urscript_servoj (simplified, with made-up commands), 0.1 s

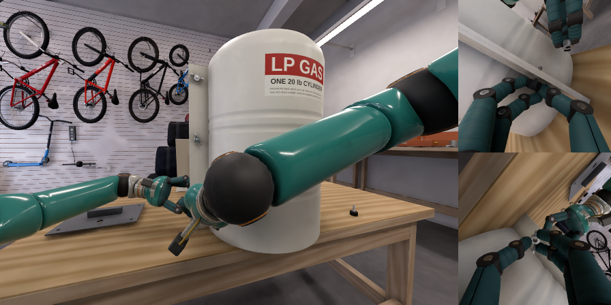R joints 116 32 -99 118 8 -78 61, 511 120 698, 76 44 -48, -5 77 63, 5, tips 0 -13 145, 12 11 146, -12 8 146. L joints 67 42 -9 59 123 -87 -59, 600 155 704, -2 -99 -11, -49 11 -86, 2, tips 0 13 145, 12 -17 146, -12 5 142. Torso joints 261. Base. Head 6 3. Camera 174 10 854, 99 11 -5, 11 -99 0
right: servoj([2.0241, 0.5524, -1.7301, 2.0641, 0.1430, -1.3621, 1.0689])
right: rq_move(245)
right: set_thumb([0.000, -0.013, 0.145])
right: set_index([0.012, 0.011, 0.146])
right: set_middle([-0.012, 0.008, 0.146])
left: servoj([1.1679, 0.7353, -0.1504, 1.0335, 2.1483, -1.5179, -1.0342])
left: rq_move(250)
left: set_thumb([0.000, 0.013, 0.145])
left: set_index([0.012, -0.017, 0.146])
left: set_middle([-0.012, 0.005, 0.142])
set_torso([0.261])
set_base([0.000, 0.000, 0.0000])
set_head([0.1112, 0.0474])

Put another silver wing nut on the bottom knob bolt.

right: servoj([1.9256, 0.5222, -1.7849, 2.0644, -0.1685, -1.5307, 1.2024])
right: rq_move(255)
right: set_thumb([0.000, -0.008, 0.143])
right: set_index([0.012, 0.005, 0.144])
right: set_middle([-0.012, 0.006, 0.146])
left: servoj([1.1678, 0.7358, -0.1502, 1.0360, 2.1487, -1.5167, -1.0320])
left: rq_move(255)
left: set_thumb([0.000, -0.002, 0.138])
left: set_index([0.012, 0.003, 0.138])
left: set_middle([-0.012, 0.007, 0.141])
